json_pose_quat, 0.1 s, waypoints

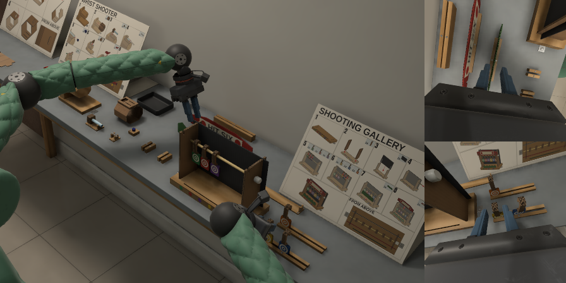R 730 -284 86, 80 -4 -60, -5 -100 0, 32. L 972 187 103, -2 -37 -93, -100 5 0, 24. Base. Camera -215 -821 1124, 64 50 -58, 64 -77 4
{"right": {"position": [0.730, -0.284, 0.086], "rotation": [0.009, 0.895, -0.024, 0.446], "gripper": 0.032}, "left": {"position": [0.972, 0.187, 0.103], "rotation": [0.137, 0.675, -0.713, 0.131], "gripper": 0.024}, "base": [0.000, 0.000, 0.000]}

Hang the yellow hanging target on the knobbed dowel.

{"right": {"position": [0.733, -0.285, 0.083], "rotation": [0.013, 0.894, -0.021, 0.448]}, "left": {"position": [0.973, 0.187, 0.103]}, "base": [0.000, 0.000, 0.001]}
